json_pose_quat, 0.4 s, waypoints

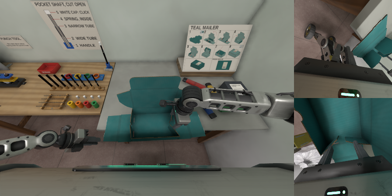R 310 -140 844, 1 6 -100, 100 2 1, 64. L 225 273 757, 14 -56 -82, 46 -69 55, 16. Base. Head 0 55. Camera 111 0 1326, 57 0 -82, 0 -100 0
{"right": {"position": [0.310, -0.140, 0.844], "rotation": [0.017, -0.698, -0.715, -0.024], "gripper": 0.064}, "left": {"position": [0.225, 0.273, 0.757], "rotation": [0.303, 0.920, 0.247, -0.007], "gripper": 0.016}, "base": [0.000, 0.000, 0.000], "head": [-0.001, 0.960]}

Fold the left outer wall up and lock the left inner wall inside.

{"right": {"position": [0.308, -0.142, 0.837], "rotation": [0.018, -0.698, -0.715, -0.018], "gripper": 0.065}, "left": {"position": [0.225, 0.250, 0.726], "rotation": [0.322, 0.911, 0.259, -0.023]}, "head": [-0.003, 0.958]}
